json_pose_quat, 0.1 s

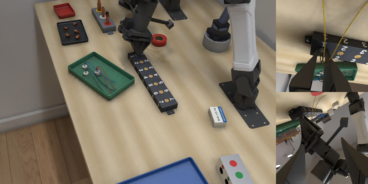R 259 -118 899, 3 96 -28, -94 12 30, 75. L 316 16 816, 36 3 -93, -10 100 0, 16. Camera 591 813 1450, -24 -67 -70, -96 29 4
{"right": {"position": [0.259, -0.118, 0.899], "rotation": [0.360, -0.456, 0.656, 0.482], "gripper": 0.075}, "left": {"position": [0.316, 0.016, 0.816], "rotation": [0.182, -0.049, 0.982, 0.008], "gripper": 0.016}}

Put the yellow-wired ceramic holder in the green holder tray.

{"left": {"gripper": 0.011}}
